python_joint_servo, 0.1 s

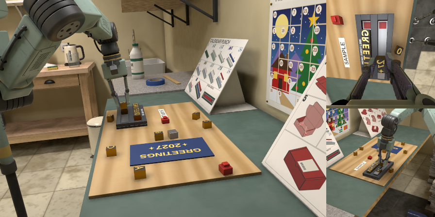R joints 50 121 -76 131 -64 79 173, 554 138 938, 11 0 -99, -99 -1 -11, 25. Torso joints 617. Camera 584 -831 1177, 12 95 -28, 99 -14 -7
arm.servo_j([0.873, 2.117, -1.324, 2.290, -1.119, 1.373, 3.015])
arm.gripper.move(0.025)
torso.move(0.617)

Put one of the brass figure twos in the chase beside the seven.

arm.servo_j([0.880, 2.158, -1.358, 2.298, -1.111, 1.310, 3.010])
arm.gripper.move(0.021)
torso.move(0.618)
